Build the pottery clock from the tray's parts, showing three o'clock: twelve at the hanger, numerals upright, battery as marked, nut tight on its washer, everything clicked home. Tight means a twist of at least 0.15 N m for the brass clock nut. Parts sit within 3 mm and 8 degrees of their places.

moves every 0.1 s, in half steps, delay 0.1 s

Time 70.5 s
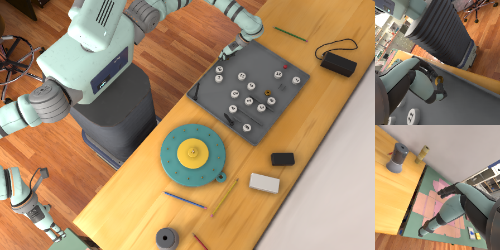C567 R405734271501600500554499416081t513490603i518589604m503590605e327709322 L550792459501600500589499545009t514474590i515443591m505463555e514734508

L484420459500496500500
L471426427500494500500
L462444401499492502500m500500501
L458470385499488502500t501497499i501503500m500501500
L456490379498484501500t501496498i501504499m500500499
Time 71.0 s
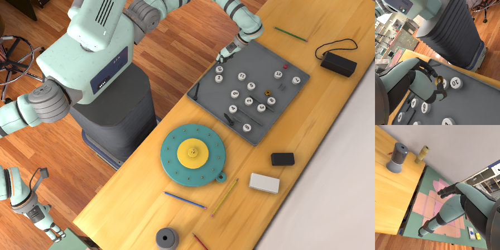C567 R405734271501600500554499416081t513490603i518589604m503590605e327709322 L542777438501600501586499551009t514474590i514443591m505463555e519729504

L456498377498482501500
L455498375498480501500t500495498i500505498m500499498
L455498374496478501500
L455498374496474499500
L455498374498474499500i501505498e525550412
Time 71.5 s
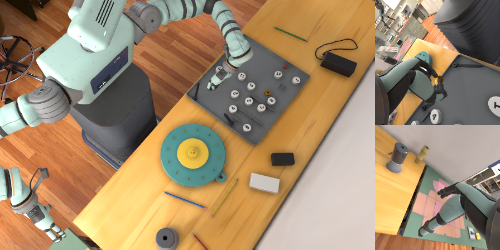C567 R405734271501600500554499416081t513490603i518589604m503590605e327709322 L531777404501600501574499567009t515474590i514443591m505462553e528741486

L455496374498474501500
L454496374496474501500
L454498374496478499500
L455498374498482499500
L455498375498484499500
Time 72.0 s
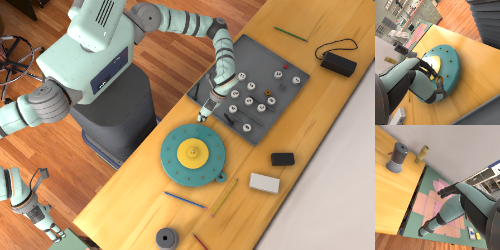C567 R405734271501600500554500416081t513490603i518589604m503590605e327709322 L518777366500600501557499582009t515474590i514443591m505462553e533749457

L457498381498486499500e489518385
L457498391498490499500
L466498416498492499500
L478498444
L488500472
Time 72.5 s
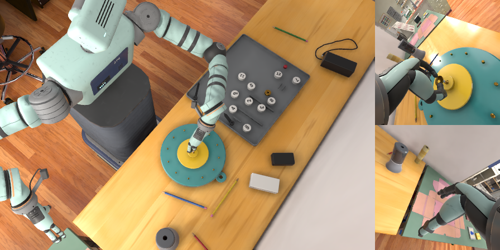C567 R405734271501600500554500416081t513490603i518589604m503590605e327710323 L509777343501600501551499586009t515474590i514443591m505462553e530750433

L496504493498498501500
Lt500498499i500503499
Li500502499m500501502
hold
Lt500498500m500501502
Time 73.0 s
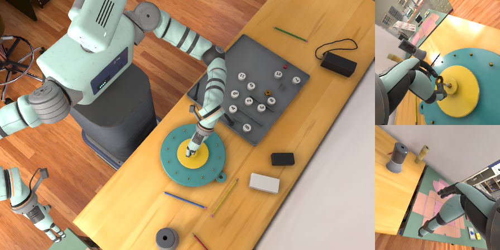C567 R405734271501600500554500416081t513490603i518589604m503590605e327710323 L509778342500600501550499587009t514474590i514443591m505463554e529751432

Lm500500502
L501500504
L503504503498500501500
L503510503
L501514504
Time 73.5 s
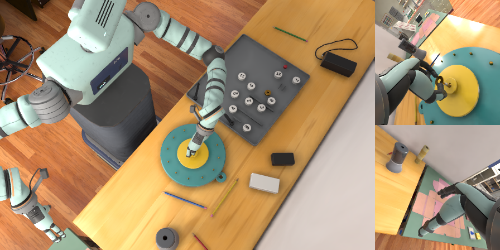C567 R405734271501600500554500416081t513490603i518589604m503590605e327710323 L510780343500600500550500587009t514474591i514443591m505463556e529752432

L501518502
L501522502
L499524502
L499524502
L499520502
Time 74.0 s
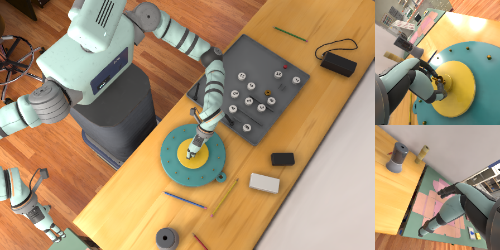C567 R405734271501600500554500416081t513490603i518589604m503590605e327710323 L510786342500600500550500587009t514474590i514443591m505463556e527755433

L499518502
L501508502
Lt501498499
hold
hold
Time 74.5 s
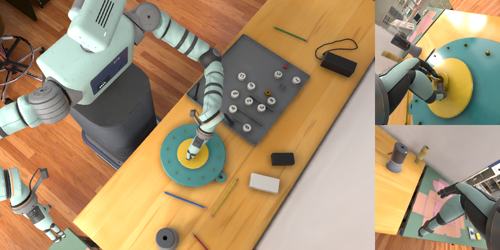C567 R405734271501600500554500416081t513490603i518589604m503590605e327710323 L510789342500600500550500587009t515474590i514443591m505463556e527757433

Lt500499500i500501500
Lt499500500i500501500
Lt500501500i500499500
Lt500502500i500498500
Lt500503501i500497500
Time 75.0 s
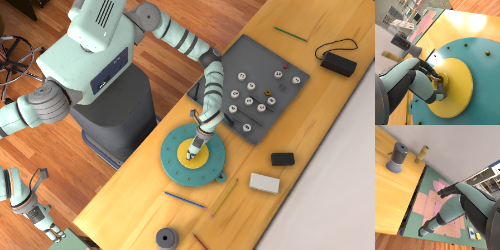C567 R405734271501600500554500416081t513490603i518589604m503590605e327710323 L510789342500600500550500587010t514475590i514443591m505463556e527757433

L499498502t499504502i499496500
Lt499506500i499496500
Lt499506500
Lt499505500
hold
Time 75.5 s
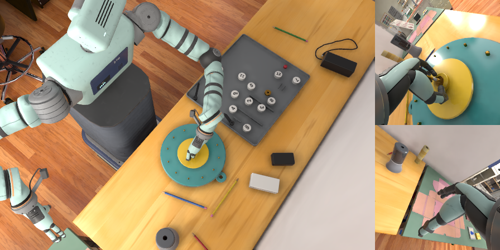C567 R405734271501600500554500416081t513490603i518589604m503590605e327710323 L510789342500600500550500587018t513480590i514438591m505463556e527757433

L501490502i500501500
L501474502
L499454502t500501500m500500502
L499432504m500501504
L499430502i500500501m500500504
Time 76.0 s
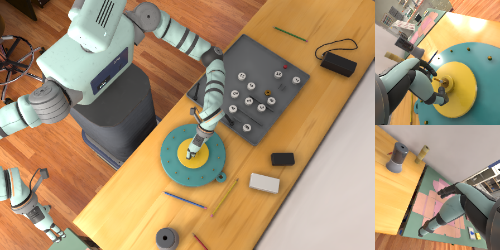C567 R405734271501600500554500416081t513490603i518589604m503590605e327710323 L510778343500600500550500587019t513482591i514439591m505463559e529752433

L499446502m500500504
L499466502t501501500
Li500499500m500500502
L501494502
hold
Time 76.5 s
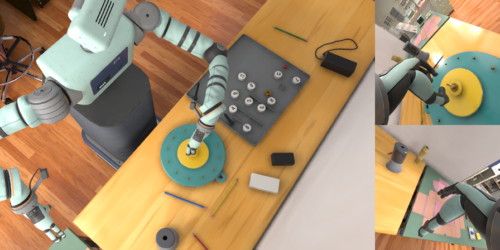C567 R405734271501600500554500416081t513490603i518589604m503590605e327710323 L510772342500600500550500587020t514483591i514438592m505463562e531747432

hold
Lt500501501i500499502m500500501
Lt500504507i500494508m499500510
Lt501514513i501484513m499489529
Lt499522511i503478510m499463539
Lt500522505i506482504m501451531
Lt499514501i504492501m501463514
